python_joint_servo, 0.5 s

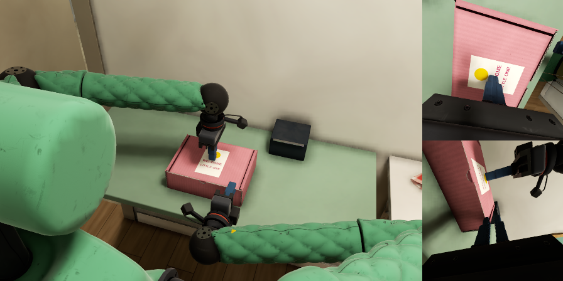R joints 68 45 -111 138 -30 -101 13, 605 -133 893, 99 -6 -11, 11 -1 99, 12. L joints 84 25 -92 103 83 -86 -15, 720 -49 895, 0 0 -100, -100 6 0, 0. Torso joints 651. Base. Camera -92 -261 1689, 73 19 -66, 26 -97 0
right.servo_j([1.188, 0.792, -1.933, 2.408, -0.522, -1.769, 0.220])
right.gripper.move(0.012)
left.servo_j([1.461, 0.431, -1.610, 1.793, 1.447, -1.503, -0.263])
left.gripper.move(0.000)
torso.move(0.651)
base.move(0.000, 0.000, 0.000)

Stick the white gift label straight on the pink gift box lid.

right.servo_j([1.188, 0.792, -1.932, 2.408, -0.521, -1.771, 0.220])
left.servo_j([1.455, 0.430, -1.611, 1.796, 1.443, -1.502, -0.259])
base.move(0.000, 0.000, -0.001)
